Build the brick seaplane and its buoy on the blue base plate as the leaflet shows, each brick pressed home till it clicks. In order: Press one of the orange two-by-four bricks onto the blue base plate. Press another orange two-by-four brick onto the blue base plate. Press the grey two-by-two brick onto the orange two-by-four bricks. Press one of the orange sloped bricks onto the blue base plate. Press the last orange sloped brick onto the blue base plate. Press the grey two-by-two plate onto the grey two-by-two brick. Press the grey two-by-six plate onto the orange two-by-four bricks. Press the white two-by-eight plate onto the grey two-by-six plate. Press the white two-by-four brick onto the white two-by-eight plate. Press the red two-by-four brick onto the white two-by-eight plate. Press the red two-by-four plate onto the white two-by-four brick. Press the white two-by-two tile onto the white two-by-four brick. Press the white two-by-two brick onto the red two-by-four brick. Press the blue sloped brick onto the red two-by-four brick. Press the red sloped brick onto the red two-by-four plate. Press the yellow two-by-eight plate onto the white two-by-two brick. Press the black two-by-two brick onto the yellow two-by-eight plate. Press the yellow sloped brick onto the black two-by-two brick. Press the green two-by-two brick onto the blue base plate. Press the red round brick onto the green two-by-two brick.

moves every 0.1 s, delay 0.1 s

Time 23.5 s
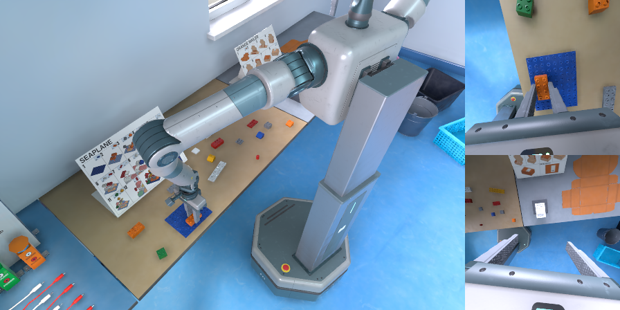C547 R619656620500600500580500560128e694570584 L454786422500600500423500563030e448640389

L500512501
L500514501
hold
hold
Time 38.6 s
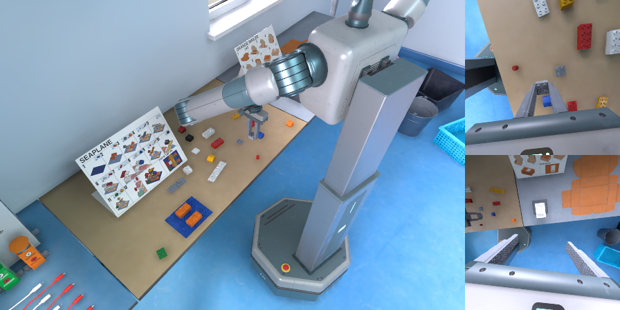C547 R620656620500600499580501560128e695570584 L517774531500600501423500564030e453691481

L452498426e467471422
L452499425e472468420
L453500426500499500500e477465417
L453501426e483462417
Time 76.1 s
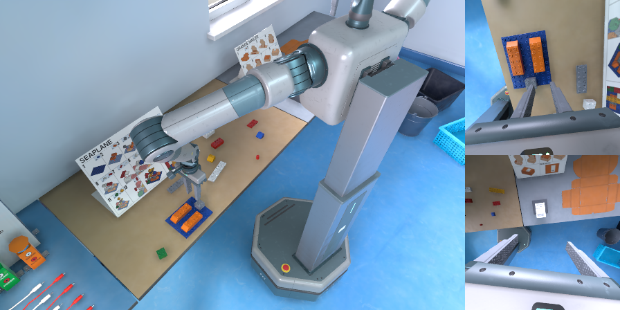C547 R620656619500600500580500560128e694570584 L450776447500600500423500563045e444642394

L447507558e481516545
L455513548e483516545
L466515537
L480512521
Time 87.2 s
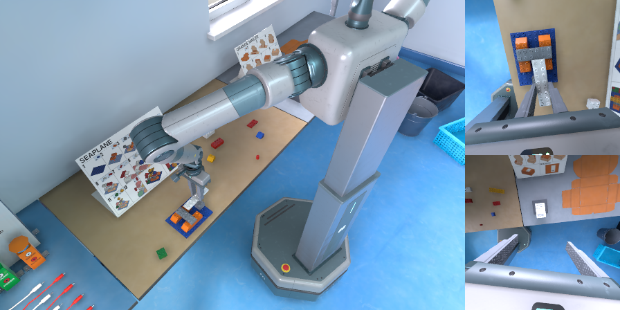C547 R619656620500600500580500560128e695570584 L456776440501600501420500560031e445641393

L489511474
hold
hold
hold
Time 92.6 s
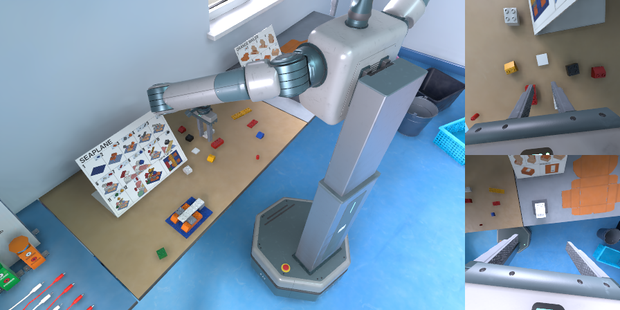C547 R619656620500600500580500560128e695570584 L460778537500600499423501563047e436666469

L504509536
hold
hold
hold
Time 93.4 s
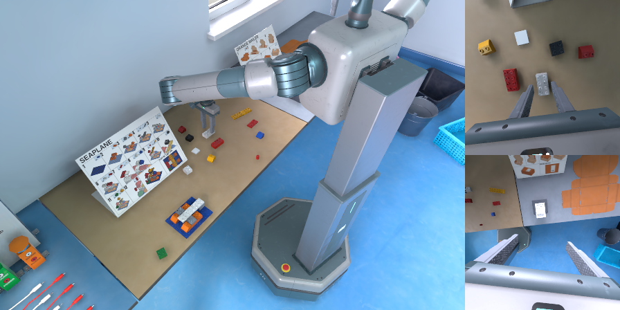C547 R620656620500600500580500560128e695570584 L461782553500600500423500564047e442669483

L499516500
L499521499500501499500
L500519499
L500512499
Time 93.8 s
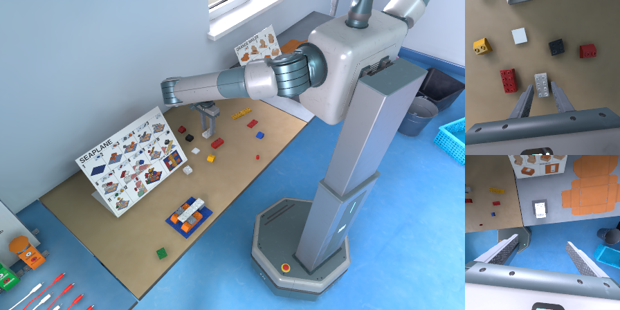C547 R620656620500600500580501560128e695570584 L461786554500600500423500564047e443672484

hold
L500501499501500500460
L500500498501500500460
L500500498500500500465
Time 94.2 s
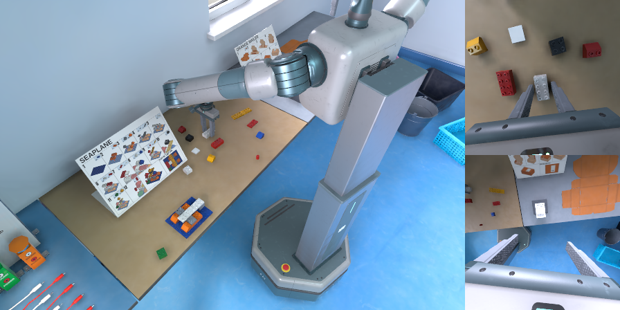C547 R620656620500600500580501560128e695570584 L461789554500600500424500565035e444674485

hold
L500498499
L500496499
L500488489
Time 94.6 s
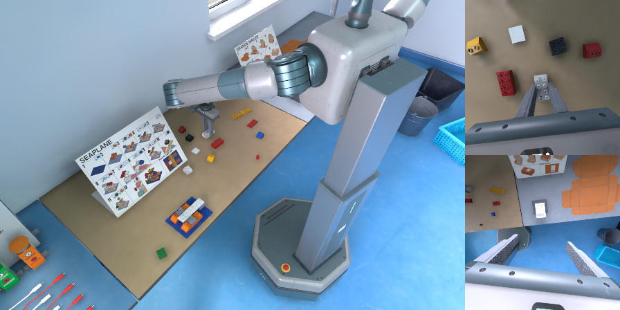C547 R620656620500600500580501560128e695570584 L461789553500600500424500565030e444674485

L499477472
L497471450
L496471432500499500500
L495476419e476476431
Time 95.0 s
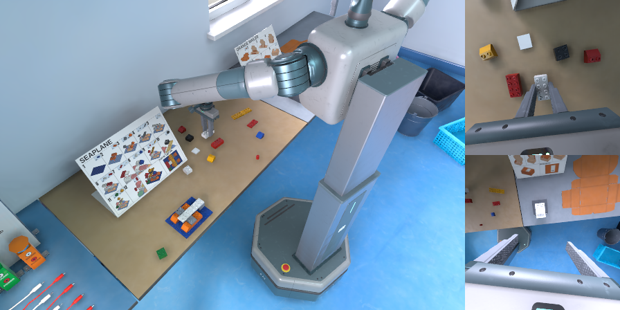C547 R620656620500600499580501560128e695570584 L461783547500600500424500565030e440670478

L495481413e481478427
L495485411e486479423
L496488409e491479422
L496490409500499499500e497479421
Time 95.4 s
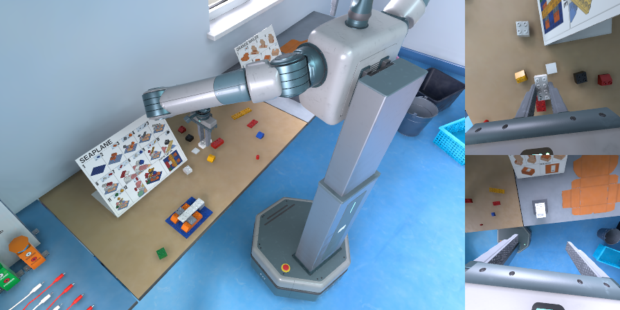C547 R620656620500600499580501560128e695570584 L459777520500600500423499564030e433662454

L496491409e502477421
L496493409
L496494409
L496496409
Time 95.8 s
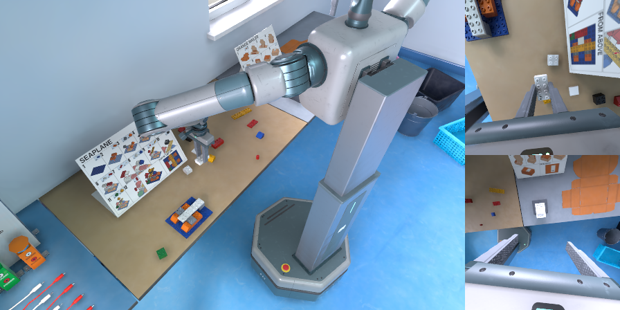C547 R619656620500600499580501560128e695570584 L458774491500600501423500564030e433655427

L496497410499499500500
L496499410
L495502411
L496505419
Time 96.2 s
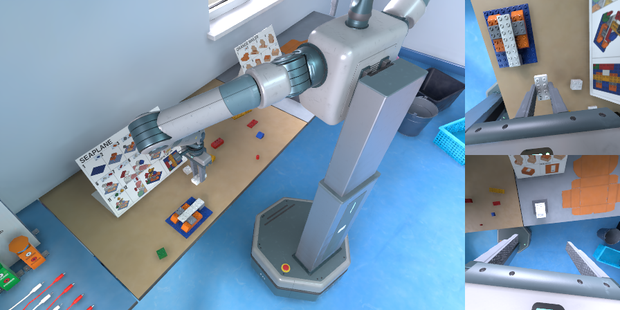C547 R619656620500600500580500560128e695570584 L457773462500600500423500563030e440646403

L497510433
L498510453
L499507474
L500503488
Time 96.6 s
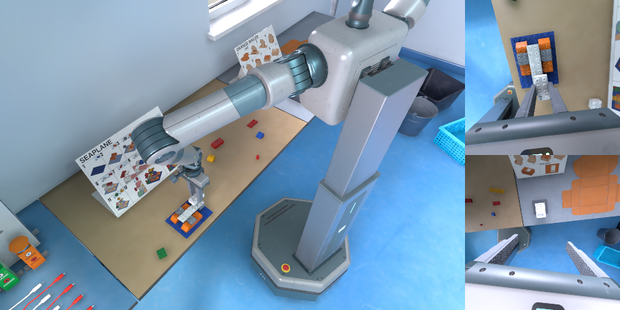C547 R619656619500600500580500560128e694570584 L456776439500600500422500563030e446639390

hold
hold
hold
L501503500
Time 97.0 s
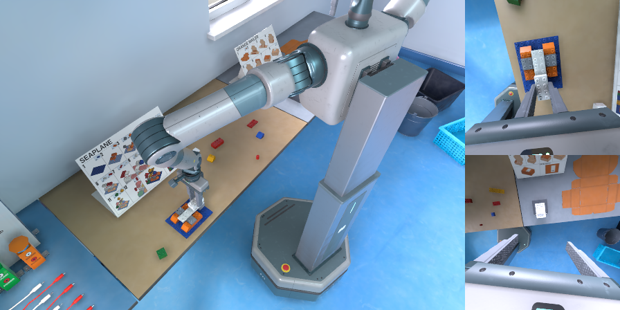C547 R619656620500600500580500560128e694570584 L456777436500600500422500563030e447639390

L501506500
L501505501
L501503501
L502500500501499501500
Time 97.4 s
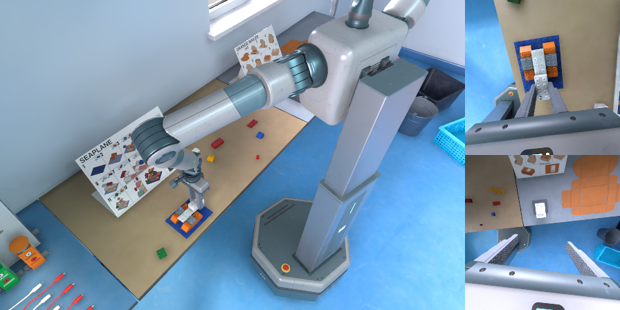C547 R619656620500600500580500560128e694570584 L456778436500600500422500563030e446640391

L502500498
L500500497
L498500497500500500500
L498500499
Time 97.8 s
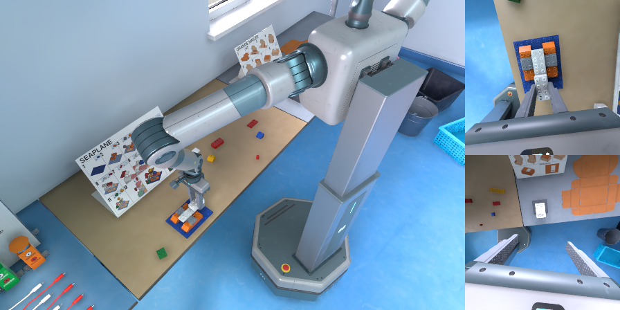C547 R619656620500600500580500560128e694570584 L456778436500600501422499563030e446640390

L499500502
hold
L502502502
L503507501
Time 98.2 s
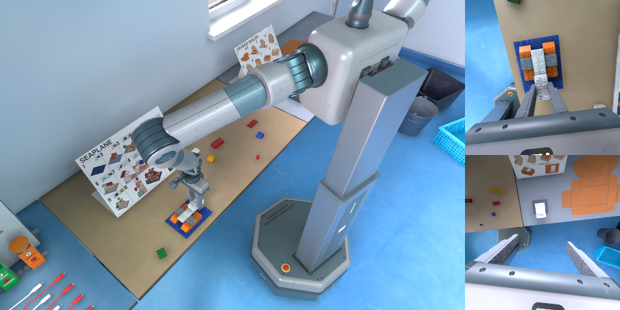C547 R619656620500600500580500560128e694570584 L456779436500600500422500563030e446640391

L502513500
L502514500
hold
hold
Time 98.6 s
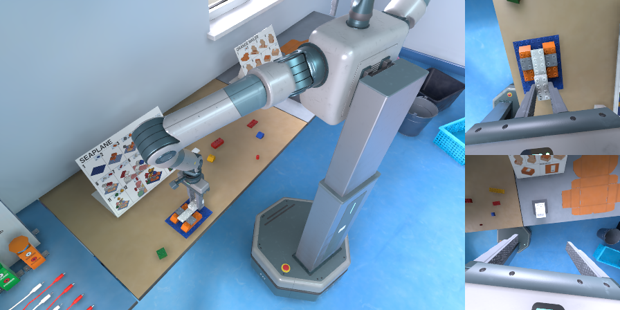C547 R620656620500600500580501560128e694570584 L456779436499600500422499563030e446641391

hold
hold
L502505499
L501500499
L501499499
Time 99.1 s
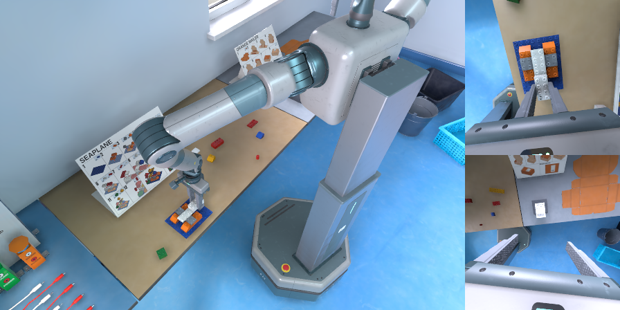C547 R620656620500600499580501560128e694570584 L456779436499600500422499563030e446641391

L501499499500500499511
hold
hold
hold
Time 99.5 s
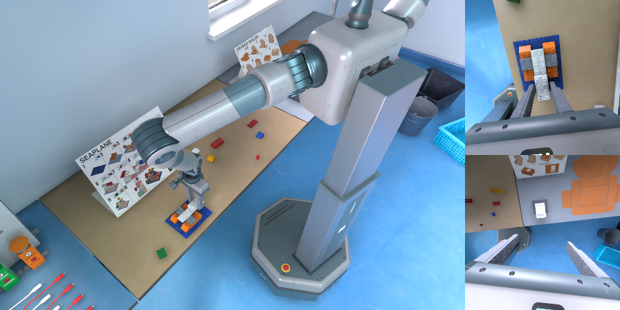C547 R619656620500600500580500560128e694570584 L456779436500600500422500563041e446641391

L501497500
L501487500
L501477503500500501500
L504474517
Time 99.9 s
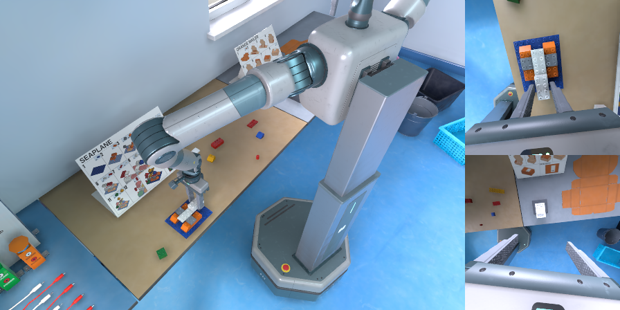C547 R619656620500600500580500560128e694570584 L456778436500600500422500563041e446640390

L508479537
L512487558500501500500
L515494573500502500506e476527549
L517499581
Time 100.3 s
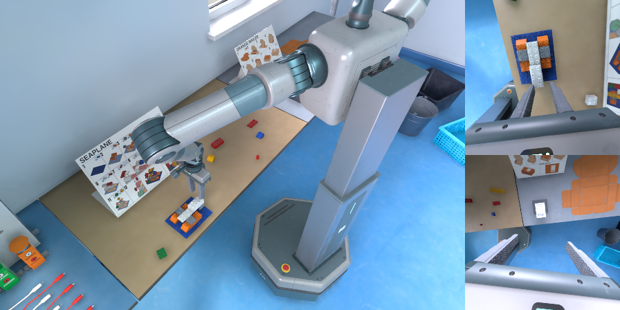C547 R620656619500600500580500560128e694570584 L457771446499600500422500563041e446640392

L517501584500502500500
L518503584
L519505584500502500500
L519506585e487532582
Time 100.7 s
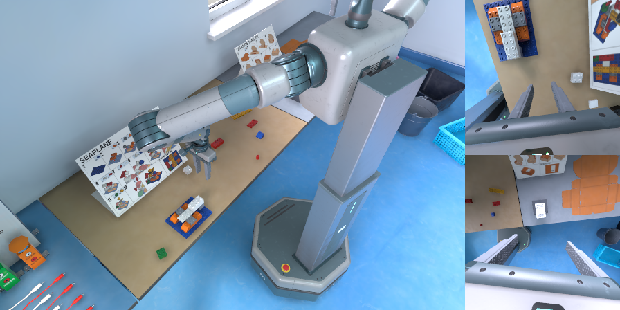C547 R619656620500600500580500560128e694570584 L462772472500600500423500564047e437650412

L519507585e492529584
L518508585501502500500e497525584
L518510584
L518512583501502500500
